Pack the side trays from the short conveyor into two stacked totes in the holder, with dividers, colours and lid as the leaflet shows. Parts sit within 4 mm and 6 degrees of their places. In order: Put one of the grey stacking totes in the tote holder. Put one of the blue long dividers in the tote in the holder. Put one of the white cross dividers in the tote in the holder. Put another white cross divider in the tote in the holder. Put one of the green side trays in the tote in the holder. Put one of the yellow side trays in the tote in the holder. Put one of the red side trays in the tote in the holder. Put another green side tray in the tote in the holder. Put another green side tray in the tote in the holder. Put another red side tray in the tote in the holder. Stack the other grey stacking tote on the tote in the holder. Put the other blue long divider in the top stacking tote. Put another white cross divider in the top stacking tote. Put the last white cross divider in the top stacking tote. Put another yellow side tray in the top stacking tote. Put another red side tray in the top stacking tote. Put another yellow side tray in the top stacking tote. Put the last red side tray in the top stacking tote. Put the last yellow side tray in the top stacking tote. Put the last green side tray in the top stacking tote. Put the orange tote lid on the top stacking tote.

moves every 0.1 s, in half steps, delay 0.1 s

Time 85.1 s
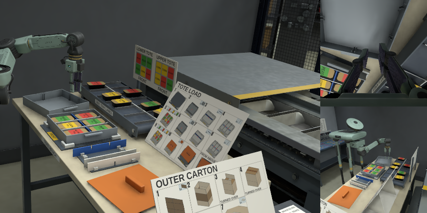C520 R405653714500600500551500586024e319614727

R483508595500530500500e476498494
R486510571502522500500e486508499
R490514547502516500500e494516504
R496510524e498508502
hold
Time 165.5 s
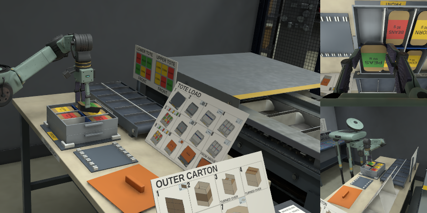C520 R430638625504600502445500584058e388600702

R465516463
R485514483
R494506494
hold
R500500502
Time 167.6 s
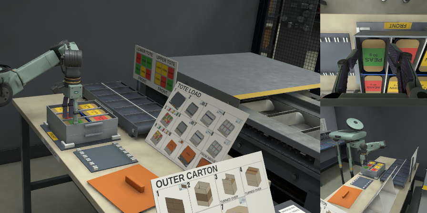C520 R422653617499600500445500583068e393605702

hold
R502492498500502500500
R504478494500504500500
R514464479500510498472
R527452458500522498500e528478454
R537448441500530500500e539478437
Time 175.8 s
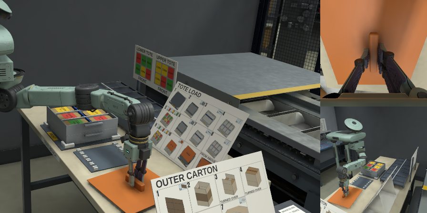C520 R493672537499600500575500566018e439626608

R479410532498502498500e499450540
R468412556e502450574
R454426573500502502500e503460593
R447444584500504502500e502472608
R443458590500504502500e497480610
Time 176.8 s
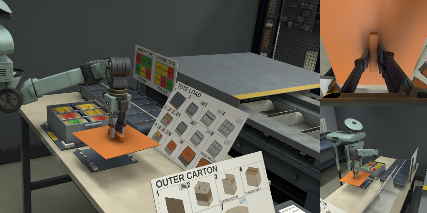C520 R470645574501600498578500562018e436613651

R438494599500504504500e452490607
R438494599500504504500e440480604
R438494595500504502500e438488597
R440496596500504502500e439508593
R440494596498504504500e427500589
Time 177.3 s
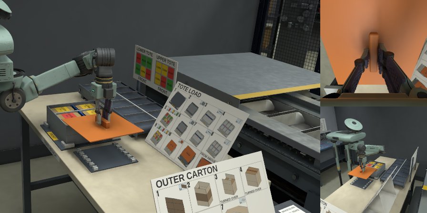C520 R455644597501600497580501560018e423611679

R438494599e411490589
R438494597500504502500e411500583
R438494597500504502500e404502577
R438496597500504502500e392498570
R438496597500502502500e381494563
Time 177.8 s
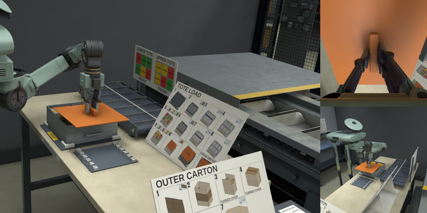C520 R439643625500600496582503557018e402611701

R443498592500504502500e386500551
R456504571e413508537
R470508548500502502500e434502523
R484506525e461498511
hold
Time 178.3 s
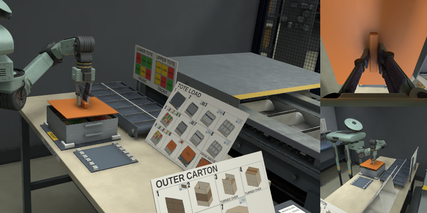C520 R427644643499600496584503555018e377612714

hold
hold
R500506500
R500510500
R502514500
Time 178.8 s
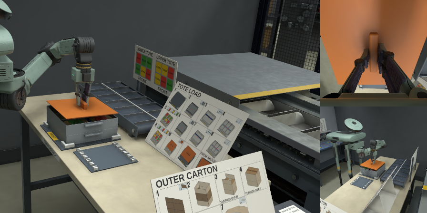C520 R427645644499600496584503555018e375612714

R502512500
R498510502502500502500
R496506504504500502500
R498506504504500502500
R502506502504500502500
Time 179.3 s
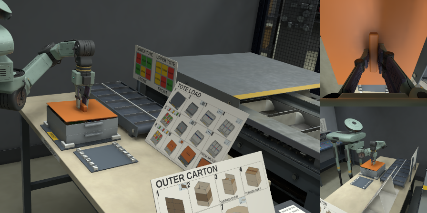C520 R427648644498600497584503555018e375613715

R504504500
R506502500502500498500
R504502500502500496500
R500504500502500494500
R500504500502500496500
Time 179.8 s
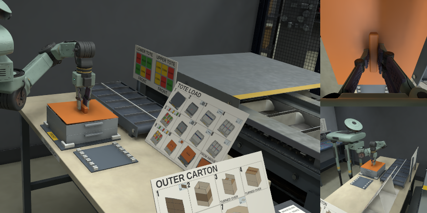C520 R427649644498600500584502555018e376612714

R498502500
hold
hold
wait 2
R500500500500500500522
hold
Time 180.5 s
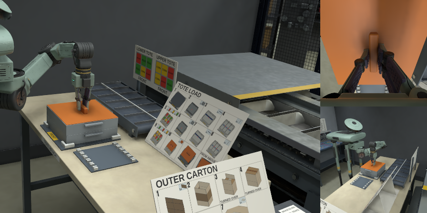C520 R427650644499600500584500555018e375613714

hold
hold
hold
hold
R500498500
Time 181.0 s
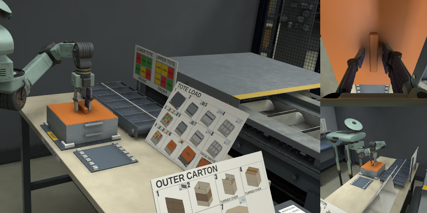C520 R427650644500600500584500555040e375613714

R500482500
R500460500
R500434500e499464486
R500416500e499456482
R500424500e501460482
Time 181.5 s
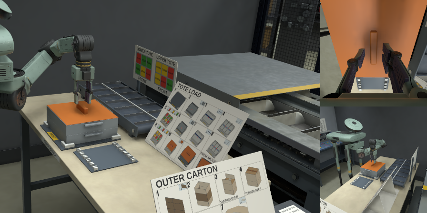C520 R427642644499600500584500555040e375609713

R500446500e503474486
R502472500
hold
R500500500
hold
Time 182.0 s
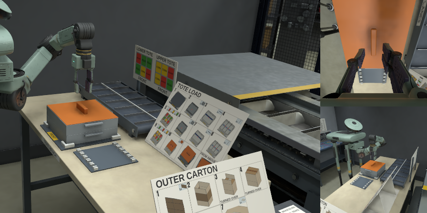C520 R427630644500600500584500555040e376603710

hold
hold
hold
hold
hold
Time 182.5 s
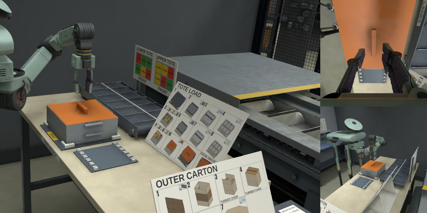C520 R427630644499600500584500555040e376603710

hold
hold
hold
hold
hold
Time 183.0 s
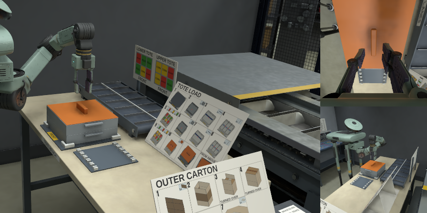C520 R427630644499600500584500555040e376603710

done
